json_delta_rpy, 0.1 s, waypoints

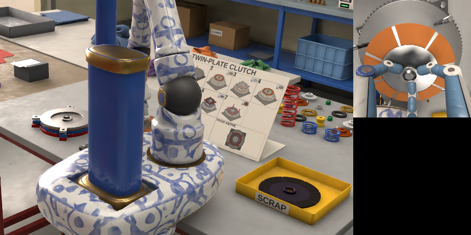R 238 335 99, 0 0 -100, 72 -70 0, 33, tips 0 -29 132, 18 9 132, -21 12 131. Base. Camera -975 -884 822, 70 61 -37, 67 -74 6

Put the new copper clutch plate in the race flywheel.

{"arm": {"position": {"x": 0.0, "y": -0.2, "z": -8.7}, "rotation": {"roll": 0.7, "pitch": 0.3, "yaw": -0.1}, "grip": 0.13, "thumb": {"thumb_x": 0.0, "thumb_y": 15.8, "thumb_z": -8.4}, "index": {"index_x": -21.2, "index_y": -12.7, "index_z": -17.3}, "middle": {"middle_x": 21.8, "middle_y": -12.7, "middle_z": -16.4}}, "base": {"forward": 0.3, "left": -0.3, "turn_left": 0.0}}
